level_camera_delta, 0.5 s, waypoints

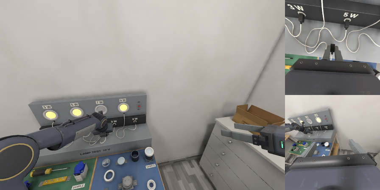R 327 264 264, -51 43 75, 86 20 47, 110. L -253 531 494, -10 89 44, 98 0 22, 14. Base. Camera 594, 0 43 90, 100 0 0

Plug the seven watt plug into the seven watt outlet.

R499500500500500500500 L311488481501503500486 B500500500
